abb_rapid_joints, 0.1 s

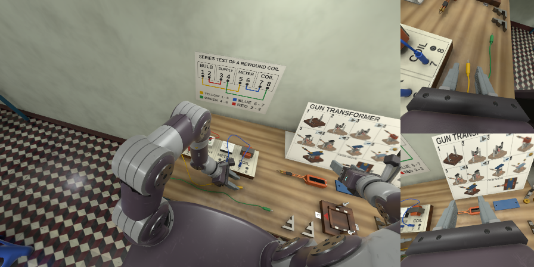R joints 46 -6 40 118 109 38 33, 415 -375 245, 79 1 -61, 1 -100 0, 49. L joints -14 25 63 91 108 49 2, 332 -44 39, 7 -76 -65, -100 -9 1, 39. Torso joints 716. Base. Camera 12 22 784, 58 19 -80, 31 -95 0
T_ROB_R: MoveAbsJ [46.5,-5.6,40.4,118.1,109.0,37.7,32.9], vmax, fine, tool0;
T_ROB_R: g_MoveTo 49.5;
T_ROB_L: MoveAbsJ [-14.0,24.6,63.2,91.3,108.3,49.1,1.7], vmax, fine, tool0;
T_ROB_L: g_MoveTo 38.6;
Set_torso [715.8];
Set_base [0.0,0.0,0.0];

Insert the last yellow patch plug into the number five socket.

T_ROB_L: MoveAbsJ [-14.9,24.8,63.4,91.0,109.1,49.1,1.7], vmax, fine, tool0;
T_ROB_L: g_MoveTo 24.9;
